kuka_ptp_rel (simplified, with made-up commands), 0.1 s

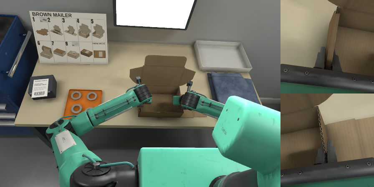R joints 44 32 -74 105 22 -79 72, 580 -112 822, 50 -1 -86, -2 -100 0, 3. L joints 40 30 -64 105 30 -86 62, 565 117 828, 35 0 -94, -1 -100 0, 11. Torso joints 703. Base. Camera 36 192 1733, 54 -8 -84, -2 -100 8

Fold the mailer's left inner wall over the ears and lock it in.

R: GRIP(5.4)
L: PTP_REL {A1 -0.53, A2 0.26, A3 -0.32, A4 0.38, A5 -2.06, A6 1.14, A7 0.64}
L: GRIP(10.7)
